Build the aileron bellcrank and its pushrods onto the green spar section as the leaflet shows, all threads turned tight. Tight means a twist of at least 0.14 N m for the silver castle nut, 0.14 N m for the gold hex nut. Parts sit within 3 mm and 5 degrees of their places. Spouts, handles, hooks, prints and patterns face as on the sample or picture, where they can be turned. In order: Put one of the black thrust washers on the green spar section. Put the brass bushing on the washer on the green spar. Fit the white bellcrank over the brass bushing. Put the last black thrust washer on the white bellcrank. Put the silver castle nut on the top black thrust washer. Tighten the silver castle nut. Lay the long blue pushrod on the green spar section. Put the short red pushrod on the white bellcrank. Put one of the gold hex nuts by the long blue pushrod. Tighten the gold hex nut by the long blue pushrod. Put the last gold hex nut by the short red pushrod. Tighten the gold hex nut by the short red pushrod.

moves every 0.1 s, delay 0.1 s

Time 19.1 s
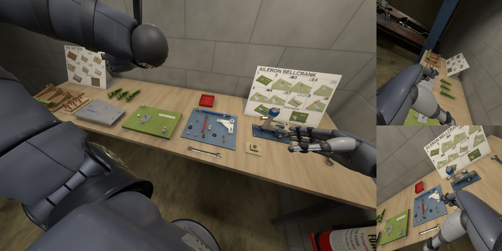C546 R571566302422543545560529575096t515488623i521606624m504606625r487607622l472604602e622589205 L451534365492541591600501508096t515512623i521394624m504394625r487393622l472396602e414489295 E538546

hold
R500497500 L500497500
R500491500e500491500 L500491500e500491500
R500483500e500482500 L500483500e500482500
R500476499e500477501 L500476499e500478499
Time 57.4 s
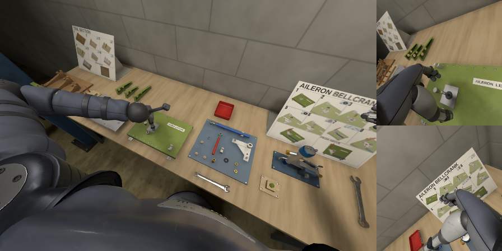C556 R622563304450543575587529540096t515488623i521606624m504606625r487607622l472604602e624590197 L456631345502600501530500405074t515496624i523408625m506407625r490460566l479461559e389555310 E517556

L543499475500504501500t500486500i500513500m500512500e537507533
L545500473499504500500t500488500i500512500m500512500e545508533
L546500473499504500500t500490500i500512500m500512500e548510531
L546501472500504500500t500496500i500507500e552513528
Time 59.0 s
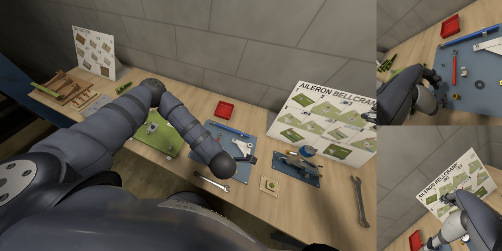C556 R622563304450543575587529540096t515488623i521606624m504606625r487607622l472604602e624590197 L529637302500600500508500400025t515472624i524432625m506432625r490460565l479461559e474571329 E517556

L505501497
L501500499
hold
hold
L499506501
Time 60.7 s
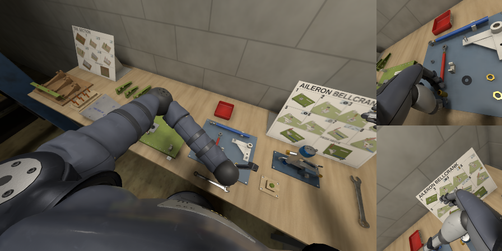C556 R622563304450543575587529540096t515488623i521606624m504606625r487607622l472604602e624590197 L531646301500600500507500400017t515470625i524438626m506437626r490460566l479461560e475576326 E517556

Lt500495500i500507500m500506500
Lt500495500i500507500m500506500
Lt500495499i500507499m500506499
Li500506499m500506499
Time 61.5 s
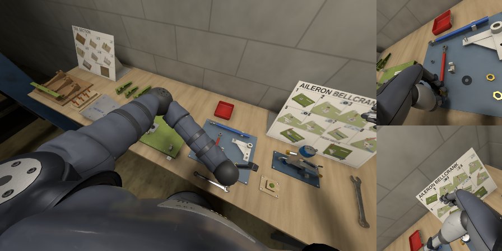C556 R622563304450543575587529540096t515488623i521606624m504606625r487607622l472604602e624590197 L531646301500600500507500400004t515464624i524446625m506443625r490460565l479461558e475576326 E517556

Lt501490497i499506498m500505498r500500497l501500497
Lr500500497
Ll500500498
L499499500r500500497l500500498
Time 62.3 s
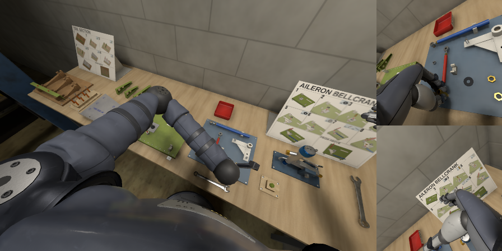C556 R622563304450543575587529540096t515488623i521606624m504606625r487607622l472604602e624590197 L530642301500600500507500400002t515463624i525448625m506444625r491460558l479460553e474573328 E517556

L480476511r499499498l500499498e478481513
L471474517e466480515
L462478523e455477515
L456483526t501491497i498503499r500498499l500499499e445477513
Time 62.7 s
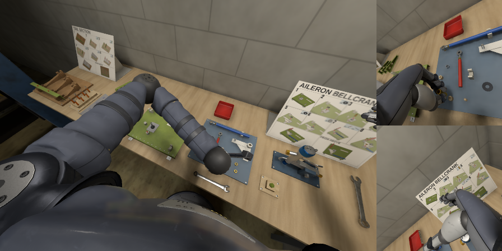C556 R622563304450543575587529540096t515488623i521606624m504606625r487607622l472604602e624590197 L518631308500600500507500400002t516463624i524448625m506444625r490459557l478459551e461565333 E517556

L453489528500500499500e439479507
L452494528e436478502
L451496528
L452496528501500501500
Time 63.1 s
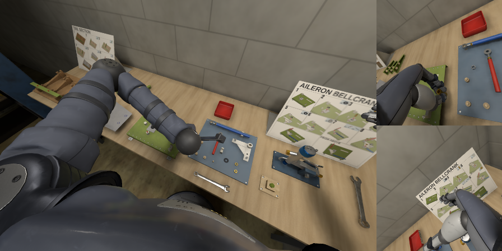C556 R622563304450543575587529540096t515488623i521606624m504606625r487607622l472604602e624590197 L498628320501600500507500400002t516462624i524447626m505444625r490457556l478458551e433555334 E517556

L452497528e433482483
L452497528e434483476
L454496527e439486470
L458496525e445491467
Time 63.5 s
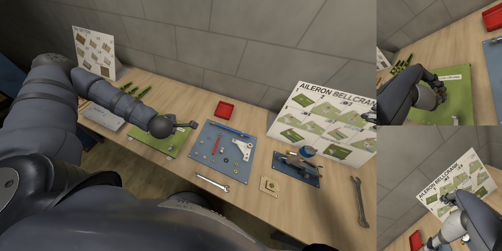C556 R622563304450543575587529540096t515488623i521606624m504606625r487607622l472604602e624590197 L477627332501600501507501400002t516462624i524447626m505444625r490457556l478458551e405549324 E517556

L464497522501500500500
Re500500500 L467499519t499492497i499505498m501505498e460504467
L469499519
L469501519
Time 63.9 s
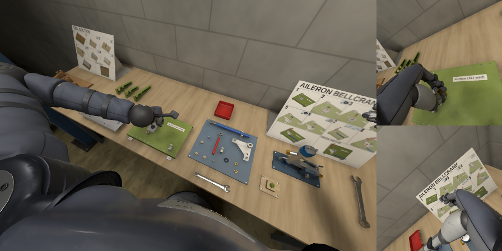C556 R622563304450543575587529540096t515488623i521606624m504606625r487607622l472604602e624590197 L462626341501600501507501400002t516463624i524448625m506443625r490457556l478458551e388549310 E517556

L471504517
L474506515
L481507511
L489508507
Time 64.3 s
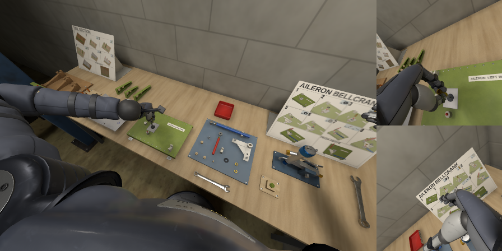C556 R622563304450543575587529540096t515488623i521606624m504606625r487607622l472604602e624590197 L452628347501600501507501400002t516463624i524448625m507443625r490457556l478458551e380550300 E517556

L495505503501500500500
hold
hold
hold
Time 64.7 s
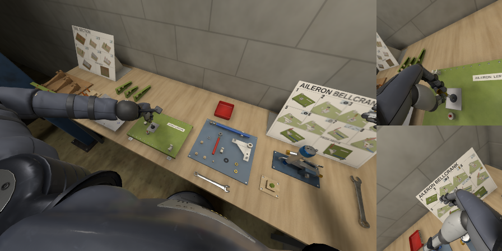C556 R622563304450543575587529540096t515488623i521606624m504606625r487607622l472604602e624590197 L450629348501600502507502400002t516463624i524448625m507443625r490457556l478458551e380550299 E517556

hold
L500500500500500497500
L500500500500500494500
L499500500500500490500
L498500500500500488500
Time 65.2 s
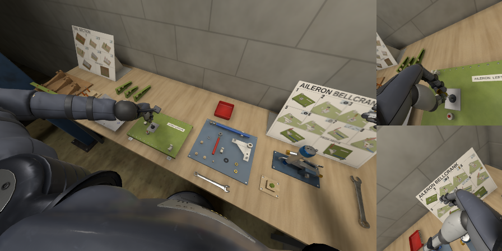C556 R622563304450543575587529540096t515488623i521606624m504606625r487607622l472604602e624590197 L450629348507600502507502400002t516463624i524448625m507443625r490457556l478458551e377551295 E517556

L498500499500500490500
L499500500500500493500
L500500500500500496500
hold
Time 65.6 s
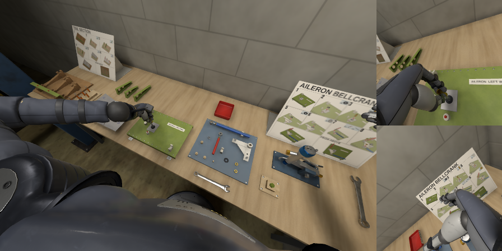C556 R622563304450543575587529540096t515488623i521606624m504606625r487607622l472604602e624590197 L450629348520598502507501400002t516463624i524448625m507443625r490457556l478458551e374551290 E517556

hold
hold
L500502500t501492498i499503499m499506497
L500504500
L500504500
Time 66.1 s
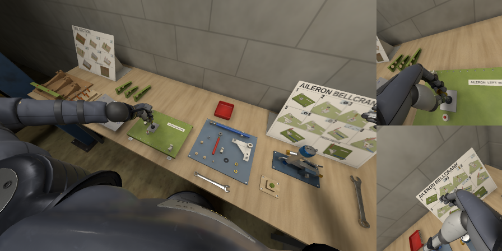C556 R622563304450543575587529540096t515488623i521606624m504606625r487607622l472604602e624590197 L450630348521598502507501400002t516463624i524448625m506443625r490457556l478458551e375552291 E517556

L500503500
L500503500
L501503501
L500502501
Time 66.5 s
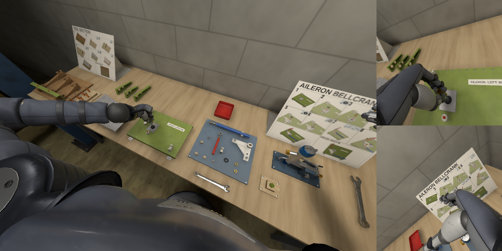C556 R622563304450543575587529540096t515488623i521606624m504606625r487607622l472604602e624590198 L451631348521598502507501400002t516462624i524448625m506444625r490457556l478458551e375552291 E517556

L498502501
L498503500t499492497
L498503499
L498503498
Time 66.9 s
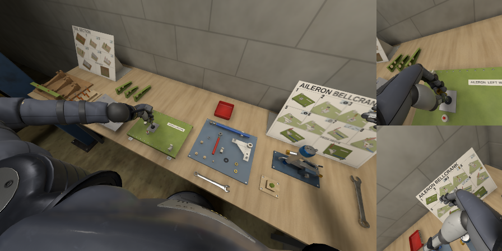C556 R622563304450543575587529540096t515488623i521606624m504606625r487607622l472604602e624590198 L450631349521598502507501400001t517462624i524448625m506444625r490457556l478458551e375552291 E517556

L499503498
L500503499
L501503499
L500504500
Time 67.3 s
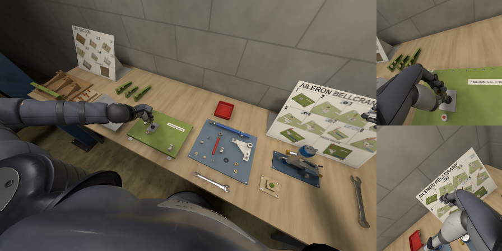C556 R622563304450543575587529540096t515488623i521606624m504606625r487607622l472604602e624590198 L451631348521598503507501400001t516462624i524448625m505444625r490457556l478458551e375552291 E517556

L499505500
L499506500
Lt498492498i498504498
hold
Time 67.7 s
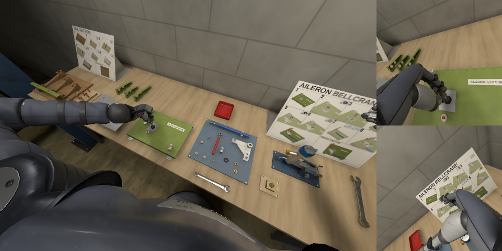C556 R622563304450543575587529540096t515488623i521606624m504606625r487607622l472604602e624590198 L451631348521598503507501400001t516462624i524448625m505444625r490457556l478458551e375552292 E517556

hold
L499501499
L499498499
L499495500
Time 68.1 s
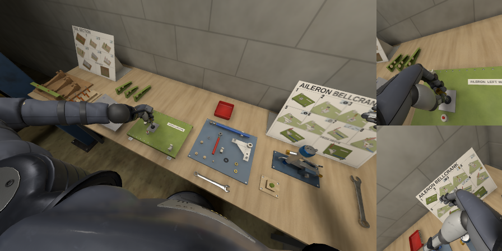C556 R622563304450543575587529540096t515488623i521606624m504606625r487607622l472604602e624590197 L451631348521598502507501400002t515462624i524448625m505444625r490457556l478458551e375552291 E517556

L499493500
L500495500
hold
hold
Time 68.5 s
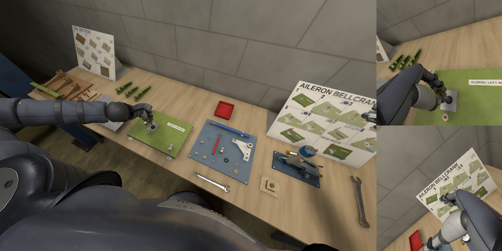C556 R622563304450543575587529540096t515488623i521606624m504606625r487607622l472604602e624590197 L450629348521598502507501400002t515463624i523448625m505444625r490457556l478458551e374552290 E517556

hold
L500500500500500499500
L499501500500500497500
L499502500500500495500
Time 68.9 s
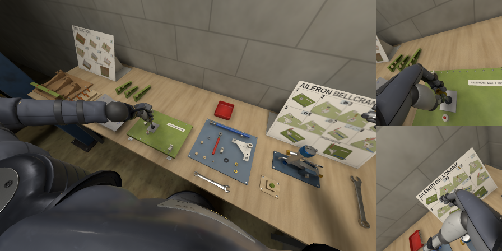C556 R622563304450543575587529540096t515488623i521606624m504606625r487607622l472604602e624590197 L450629348522597502507501400002t515463624i523448625m505444625r490457556l478458551e374552289 E517556

L499502500500500493500
L499502500501500494500
L499501500501500496500
hold
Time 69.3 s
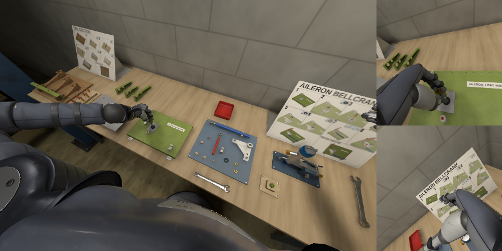C556 R622563304450543575587529540096t515488623i521606624m504606625r487607622l472604602e624590197 L451630348530595503507501400002t515463624i523448625m505444625r490457556l478458551e373552286 E517556

hold
hold
L500502500499500501500
L500503500
L500504500
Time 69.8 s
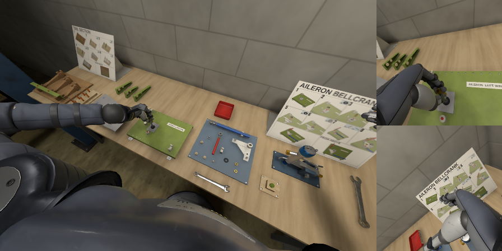C556 R622563304450543575587529540096t515488623i521606624m504606625r487607622l472604602e624590197 L451631348530595502507500400002t515463624i523448625m505444625r490457556l478458551e373552287 E517556

L500503500
L500503500
L500503501
hold
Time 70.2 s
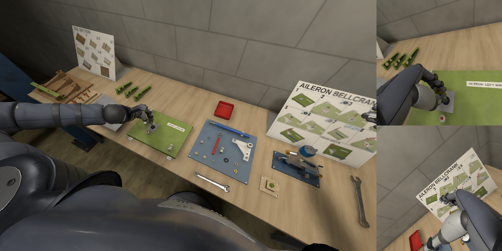C556 R622563304450543575587529540096t515488623i521606624m504606625r487607622l472604602e624590198 L451631349530595502507501400002t515462624i523448625m505444625r490457556l478458551e373552288 E517556

L498503501
L498503500
L498503499
L499503498
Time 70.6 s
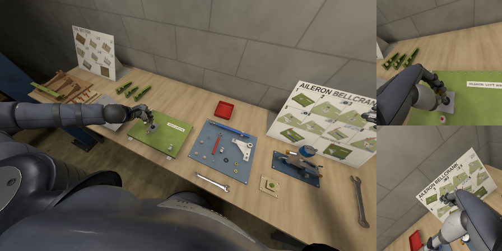C556 R622563304450543575587529540096t515488623i521606624m504606625r487607622l472604602e624590198 L450631349530595502507500400002t515462624i523448625m505444625r490457556l478458551e373552287 E517556

L500503498
hold
L501504500
L500504500
